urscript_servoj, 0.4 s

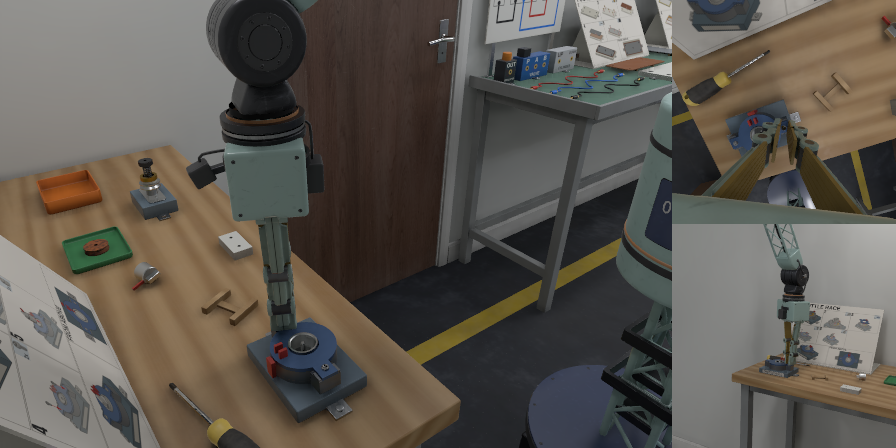R joints 12 50 98 0 32 -166, 822 -170 68, -1 0 -100, -44 -90 0, 14. Torso joints 225. Base. Camera 1042 317 487, -47 -74 -49, -84 54 -2
servoj([0.2112, 0.8773, 1.7153, 0.0008, 0.5553, -2.8970])
rq_move(235)
set_torso([0.225])
set_base([0.000, 0.000, 0.0000])

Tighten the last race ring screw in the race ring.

servoj([0.2118, 0.8742, 1.7157, 0.0029, 0.5579, -2.8994])
rq_move(255)
